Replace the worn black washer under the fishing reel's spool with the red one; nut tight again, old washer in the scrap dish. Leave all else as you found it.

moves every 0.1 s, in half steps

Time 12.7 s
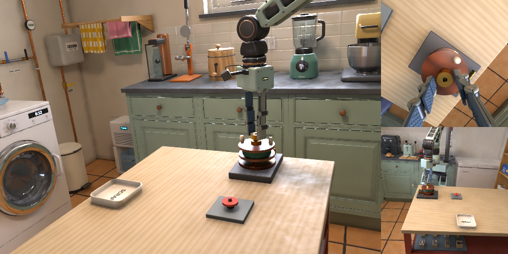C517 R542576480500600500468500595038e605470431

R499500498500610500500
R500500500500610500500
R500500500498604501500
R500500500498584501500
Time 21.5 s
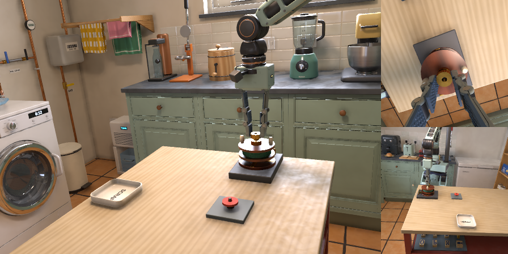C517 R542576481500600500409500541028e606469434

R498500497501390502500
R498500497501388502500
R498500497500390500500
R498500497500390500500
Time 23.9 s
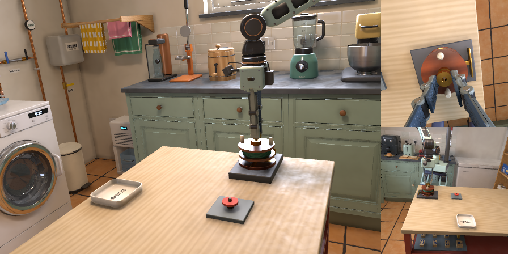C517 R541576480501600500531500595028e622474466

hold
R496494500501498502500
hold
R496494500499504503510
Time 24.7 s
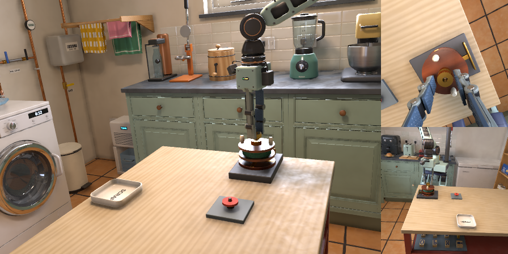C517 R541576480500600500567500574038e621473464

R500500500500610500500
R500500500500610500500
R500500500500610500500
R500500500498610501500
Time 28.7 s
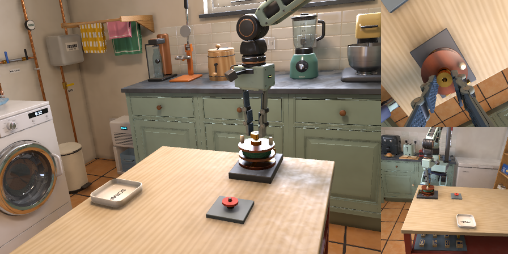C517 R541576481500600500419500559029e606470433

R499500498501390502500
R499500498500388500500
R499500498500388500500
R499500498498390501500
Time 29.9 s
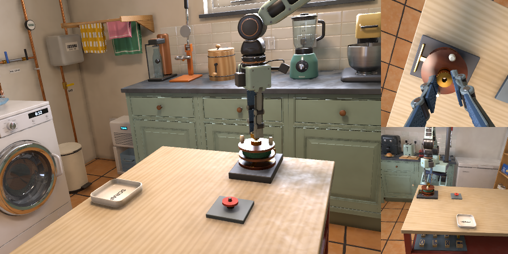C517 R541576480500600500530500405029e614468449

R499498498500390500500
R499498498500390500500
R499498498501390502500
R500498500501388502500
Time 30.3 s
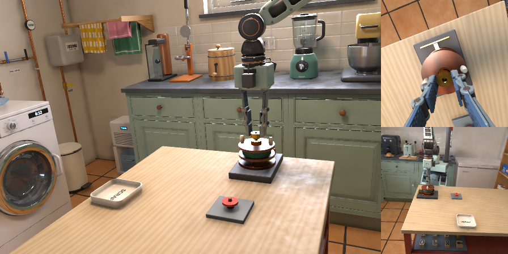C517 R541576480501600500591500458029e617469454

R500498500500392500500
R499498498500390500500
R499498498501388502500
R500498500501390502500
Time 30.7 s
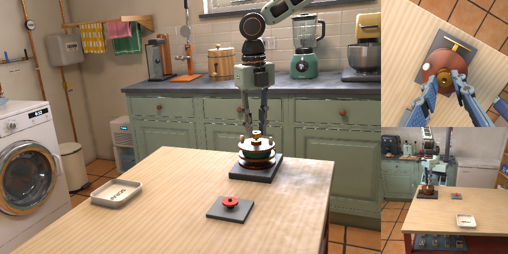C517 R541575480500600501592500540029e619471459

R500498500500390500500
R500498500500394500500
R500498500500406500500
R500498500500424500500
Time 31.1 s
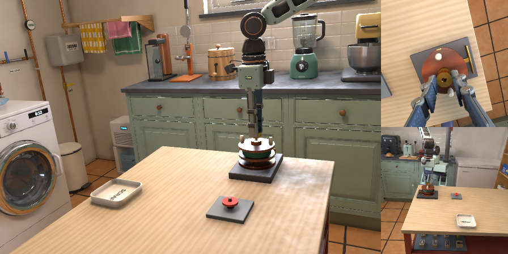C517 R541575480500600501540499592029e622473465

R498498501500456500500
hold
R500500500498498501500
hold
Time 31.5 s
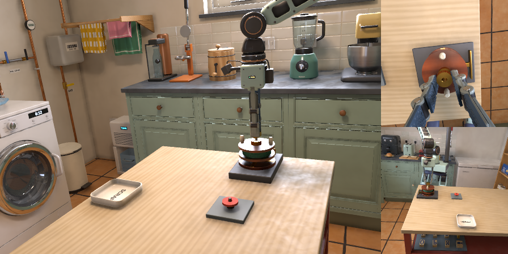C517 R541575480500600500528500596029e622474467

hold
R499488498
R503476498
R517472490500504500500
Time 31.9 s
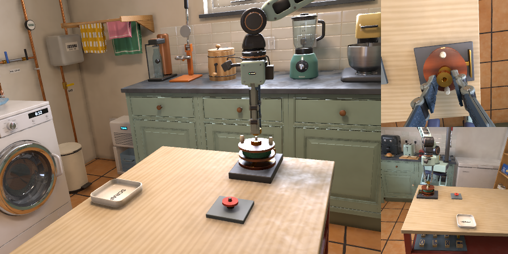C517 R542572480500600500529500596030e623473466

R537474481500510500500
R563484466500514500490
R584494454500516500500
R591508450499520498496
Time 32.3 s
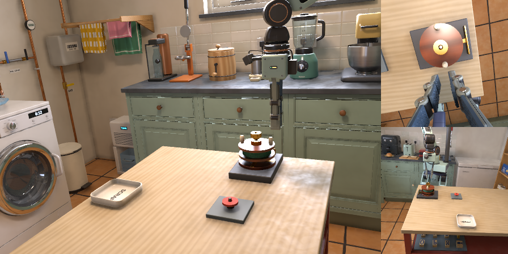C517 R557569472499600501539500592020e634463459

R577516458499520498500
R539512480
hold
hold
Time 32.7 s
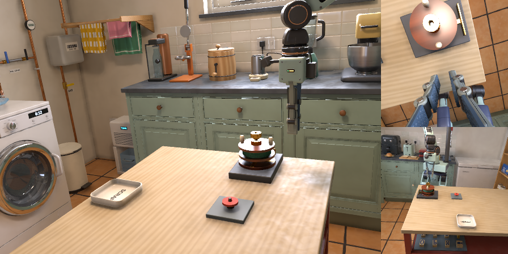C517 R564571468499600500546500589022e640457453

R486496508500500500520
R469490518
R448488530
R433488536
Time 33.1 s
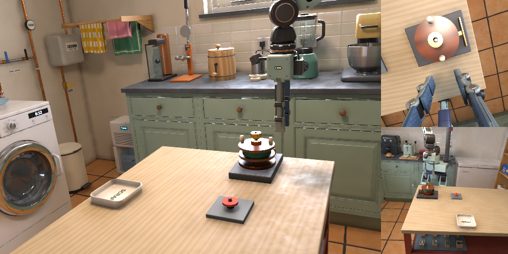C517 R556569472499600500546500589042e636461457

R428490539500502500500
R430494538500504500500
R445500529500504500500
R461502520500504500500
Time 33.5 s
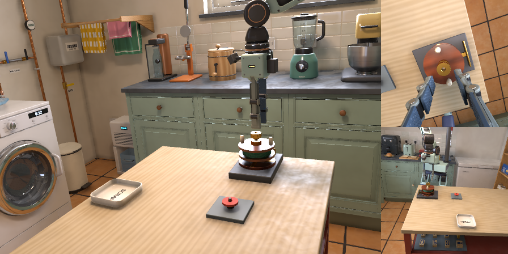C517 R542568479500600500548500588042e625470463

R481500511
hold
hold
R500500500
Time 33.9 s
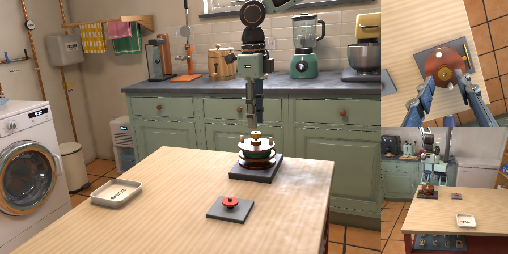C517 R541568480500600500548500587042e623471464

R500502500
R500518500
R501534502
R501538502
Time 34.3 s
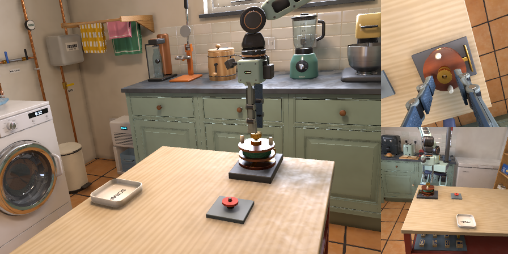C517 R541573480500600500548500587042e623472465

R502530499
R502514499
R500504500
hold
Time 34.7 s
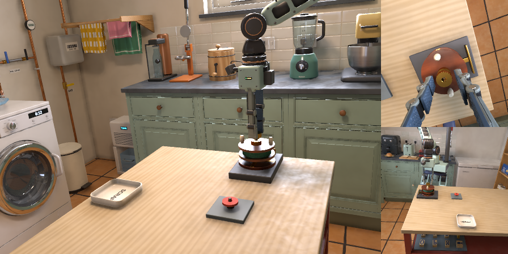C517 R541576480500600500548500587042e622474466

R500500500500500500476
hold
hold
hold
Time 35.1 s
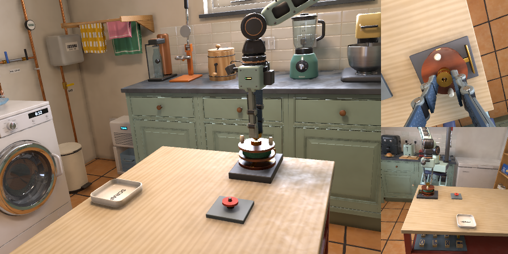C517 R541576480500600500548500587029e622474466

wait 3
R500498500
R500496500
hold
hold
R501496502500484500500
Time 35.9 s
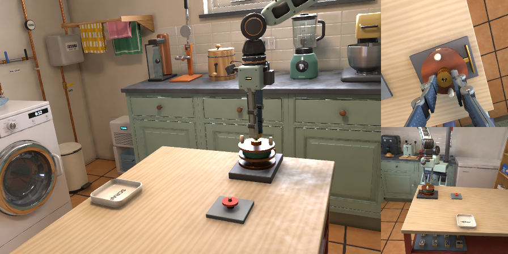C517 R541576480500600500548500588028e622473466

R501496502500468500500
R500500500500460500500
R500502500500460500500e510518529
R500500500500474500500
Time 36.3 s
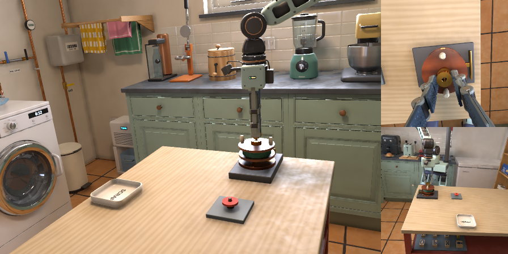C517 R541575480500600500523500597028e623475469

R501500502500490500500
hold
hold
R500496500
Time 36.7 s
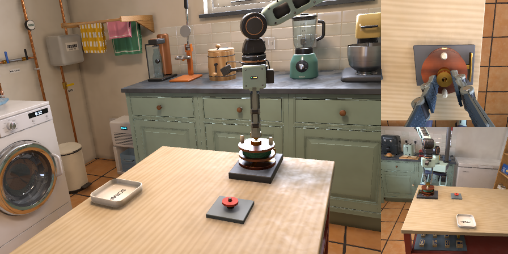C517 R541575480500600500518500598028e624476470

R500492500
R500488500
R500488500e506500506
R500490500
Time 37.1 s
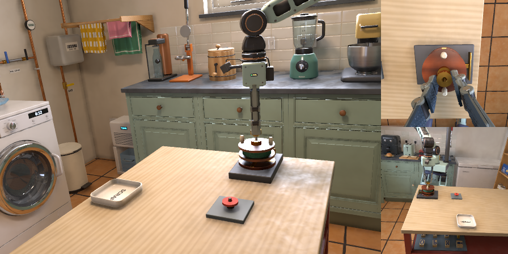C517 R541573480500600500519500598028e624476470

hold
hold
hold
hold
R512486493500504500500
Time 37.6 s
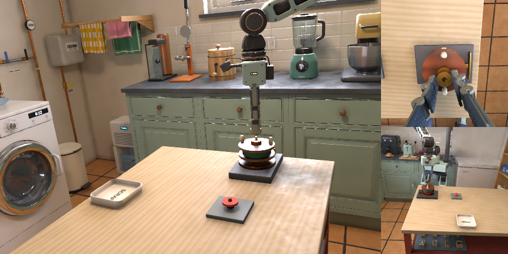C517 R541573480500600500519500598028e624476471

R526476485500508500500
R548478472500514500500
R567490461500520500500
R581496456499524498500
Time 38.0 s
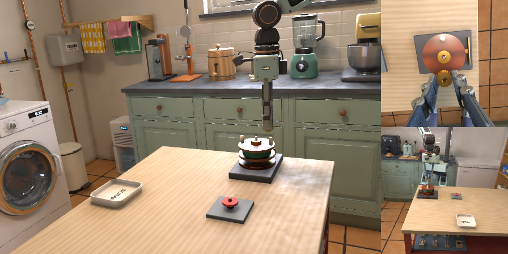C517 R551569475499600501529499596028e633467465

R581502456499526498500
R571522459497526499500
R561542465497524499500
R546566476499514498500
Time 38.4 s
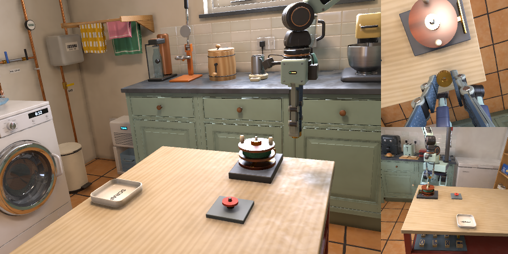C517 R567574466499600500547500588028e642458457

R532584484
R519590489
R509582495500500500500
R503566498
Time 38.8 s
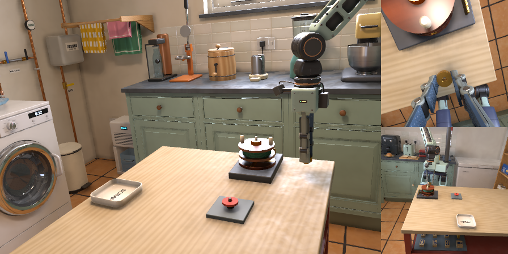C517 R572592463500600500548500588028e637463462

R502548499
R500526500
R500512500
R499506498
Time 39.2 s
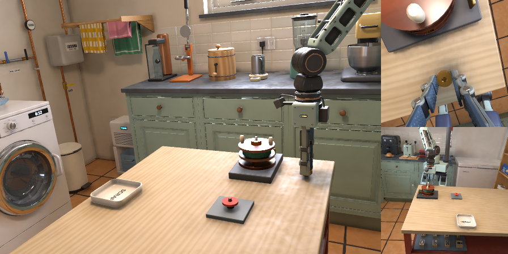C517 R572599463500600500548500588028e633466464

R500504500500500500513
hold
hold
hold
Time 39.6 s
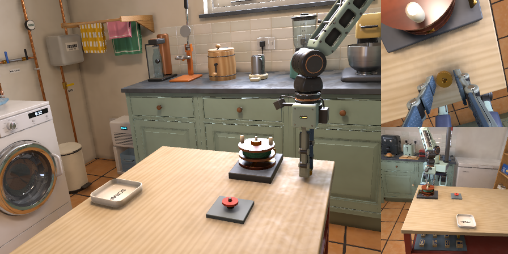C517 R572600463500600500548500588042e633466464

hold
hold
R500484500
R500466500
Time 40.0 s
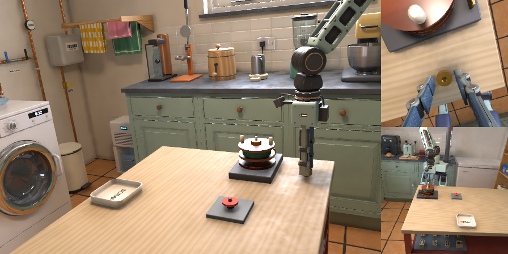C517 R572598463500600500548500588041e634466464

R500448500
R497434502
R489420504
R480410509
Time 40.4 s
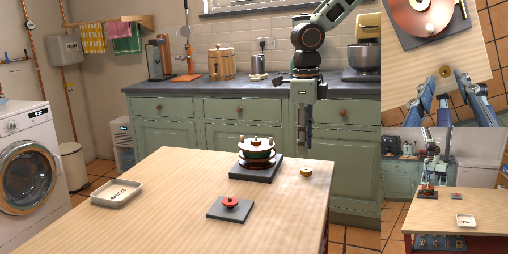C517 R570582464500600500548500588041e640460459

R462420522499504498500
R440436532499508498500
R425468541499510498500
R414490547500512500500
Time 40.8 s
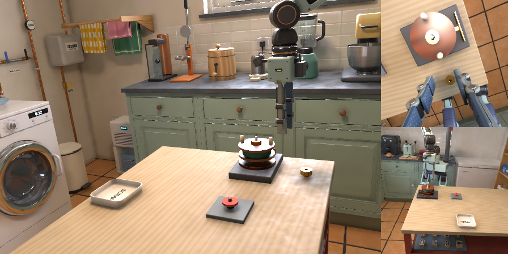C517 R557570472501600500554500584041e637462460

R414504547500512500500
R423508542501510502500
R443514533501506502500
R465520520501504502500
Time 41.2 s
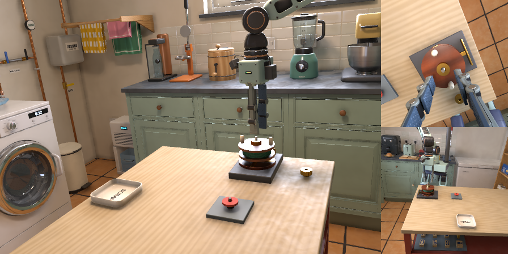C517 R542573480501600499559500581041e624473467

R484514509
R495504503501502502500
hold
hold
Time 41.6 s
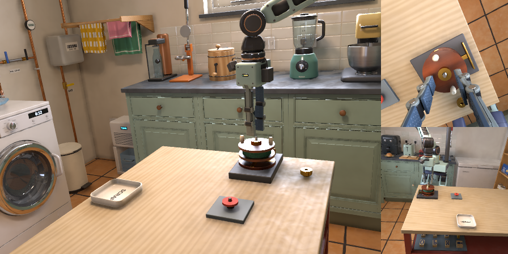C517 R541574480500600500560500580041e623475468

R502510499
R502522499
R500528500
R500526500
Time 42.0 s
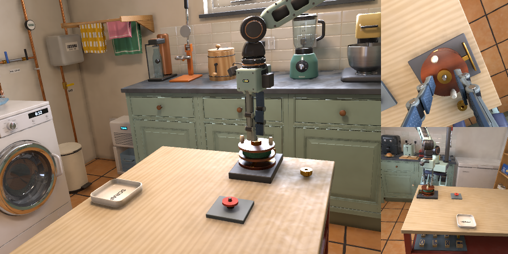C517 R541578480500600500560500580041e622475468

R500524500
R500520500
R500512500
hold
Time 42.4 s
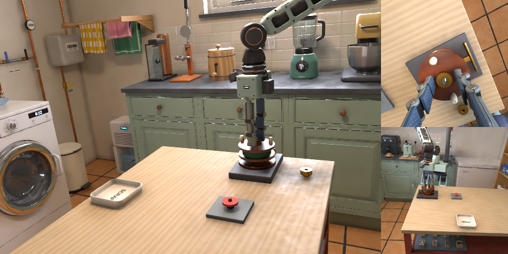C517 R541582480500600500560500580041e621477469

hold
R500498500500500500480
hold
hold
hold
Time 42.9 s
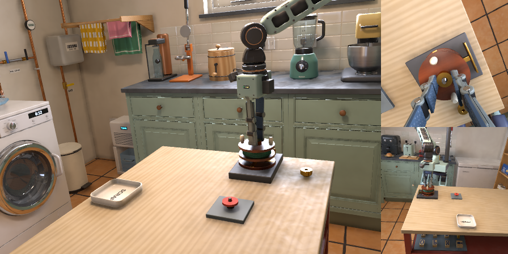C517 R541582480500600500560500580029e621477469

hold
hold
hold
R500500500500500500504
hold
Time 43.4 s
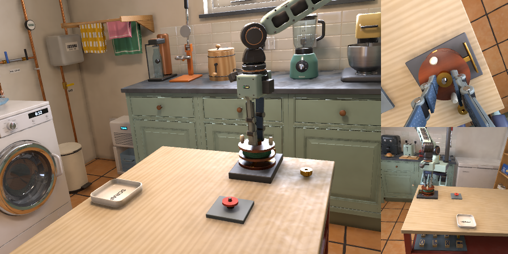C517 R541582480500600500560500580029e621477469

hold
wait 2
R500482500
R500464500
R500450500
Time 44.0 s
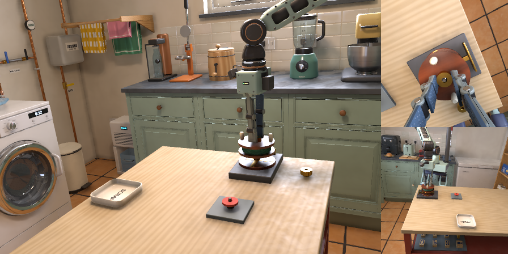C517 R541578480500600500560500580029e622476468

R500446500
R500446500
R501446495
R508456474
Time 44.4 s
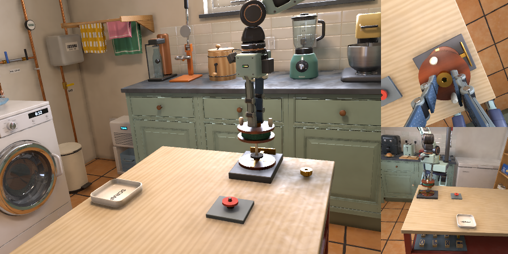C517 R541567480500600500560500580029e624472466

R515464450
R523480424
R526492406
R530500400
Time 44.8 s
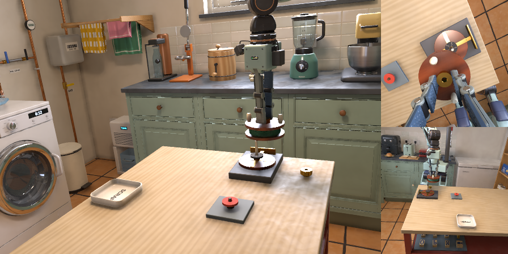C517 R546562465500600500560500580029e629464458

R528504401
R528518405
R525538412
R518562432
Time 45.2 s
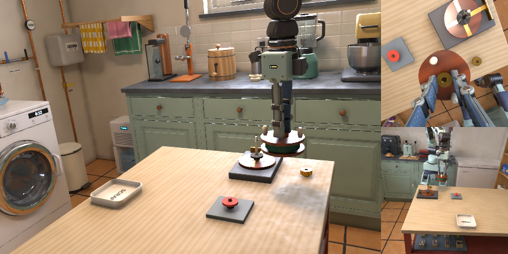C517 R552566444500600500560500580029e632459450

R515582450
R509590472
R504588486
R500570496
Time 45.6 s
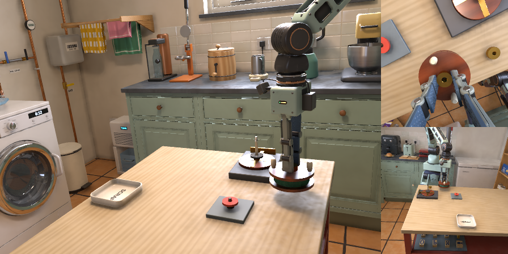C517 R554585437500600500560500580029e624464452

R500548500
R501526502
R501512502
R502504499
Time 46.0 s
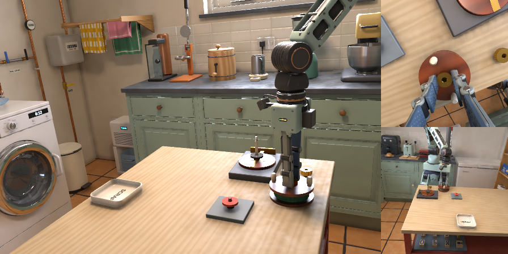C517 R554593437500600500560500580029e620466453

R500502500500500500513
R500502500
hold
hold
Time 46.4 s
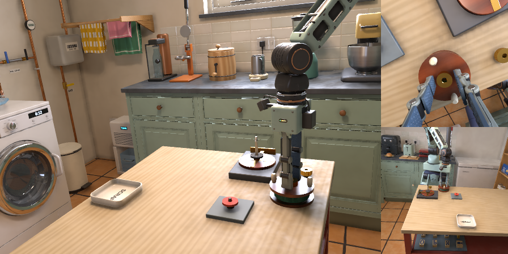C517 R554593437500600500560500580042e620467453

hold
hold
R500490500
R500478500
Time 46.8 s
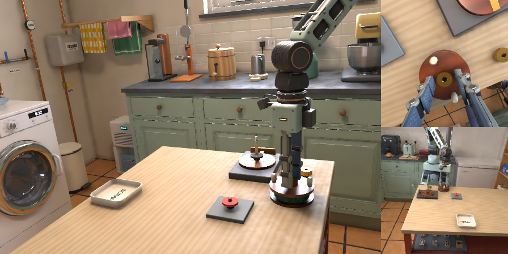C517 R554591437500600500560500580042e620466453

R500470500
R501466502500500500510
R499452505
R496436514501500502500
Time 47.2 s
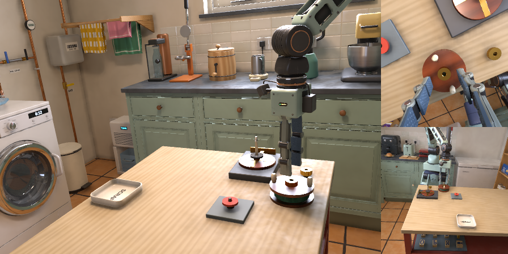C517 R554582438500600500560500580052e625463451

R491432536507500508500
R484440560511498515500
R479460579517498520500
R475480593519500524500
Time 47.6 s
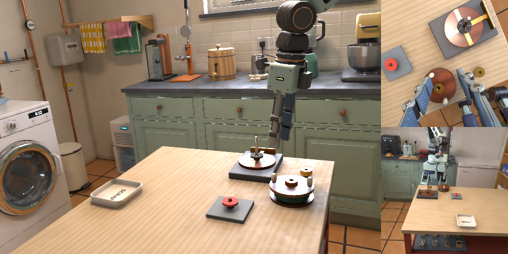C517 R550571452487599509559500581052e634457448

R474492598520500526500
R473498601520498526500
R475502593518498522500
R478504585514500520500
